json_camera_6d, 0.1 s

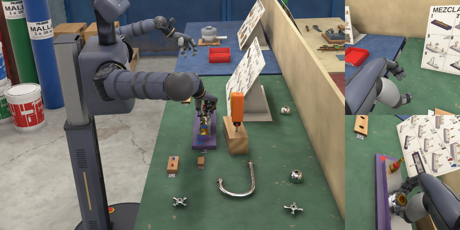R 135 3 1761, 6 90 43, 63 -37 69, 30, tips 14 25 124, 24 70 125, 5 71 125, -10 42 56, -22 42 51. L 89 -318 2180, 30 95 -1, -86 26 -43, 38, tips 15 -21 124, 23 -74 125, 6 -73 126, -10 -41 66, -21 -39 60. Base. Camera 838, -6 -90 -43
{"right": {"position": [0.135, 0.003, 1.761], "rotation": [-0.778, -0.233, 0.583, 0.625, -0.371, 0.686], "gripper": 0.030, "thumb": [0.014, 0.025, 0.124], "index": [0.024, 0.070, 0.125], "middle": [0.005, 0.071, 0.125], "ring": [-0.010, 0.042, 0.056], "little": [-0.022, 0.042, 0.051]}, "left": {"position": [0.089, -0.318, 2.180], "rotation": [0.410, -0.142, -0.901, -0.862, 0.265, -0.433], "gripper": 0.038, "thumb": [0.015, -0.021, 0.124], "index": [0.023, -0.074, 0.125], "middle": [0.006, -0.073, 0.126], "ring": [-0.010, -0.041, 0.066], "little": [-0.021, -0.039, 0.060]}, "base": [0.000, 0.000, 0.000]}

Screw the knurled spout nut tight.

{"right": {"position": [0.136, 0.003, 1.762], "rotation": [-0.491, -0.353, 0.797, 0.870, -0.259, 0.421], "gripper": 0.015, "thumb": [0.020, 0.062, 0.108], "index": [0.022, 0.051, 0.119], "middle": [0.006, 0.052, 0.117], "ring": [-0.011, 0.042, 0.056], "little": [-0.021, 0.042, 0.052]}, "left": {"position": [0.089, -0.318, 2.181], "rotation": [0.410, -0.142, -0.901, -0.861, 0.265, -0.433], "gripper": 0.038, "thumb": [0.016, -0.021, 0.124], "index": [0.023, -0.074, 0.125], "middle": [0.006, -0.073, 0.126], "ring": [-0.010, -0.040, 0.065], "little": [-0.021, -0.039, 0.059]}, "base": [0.000, 0.000, 0.000]}
